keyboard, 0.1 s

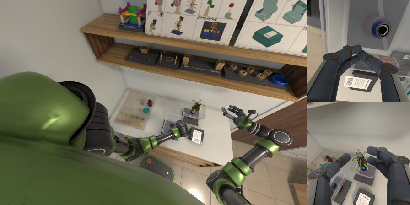R 466 564 324, -19 34 92, 98 12 16, 32, tips 0 -25 145, 12 24 147, -12 24 147. L 208 903 296, 0 100 0, 21 0 98, 0, tips 0 7 145, 12 -3 146, -12 -3 146. Base. Camera 1060, 0 83 55, 100 0 0

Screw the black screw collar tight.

L> a3 w3 q2
